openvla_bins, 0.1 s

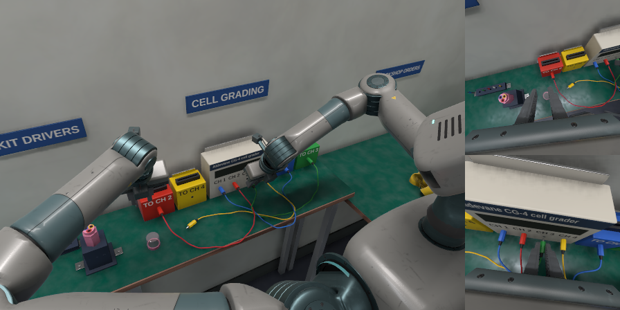R 69 98 1142, -25 41 87, 89 -26 38, 13. L -238 111 848, -19 43 88, 93 -20 31, 29. Camera 820, 3 -79 -61

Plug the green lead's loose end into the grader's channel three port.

127 126 130 128 128 128 0 128 128 128 128 128 128 57
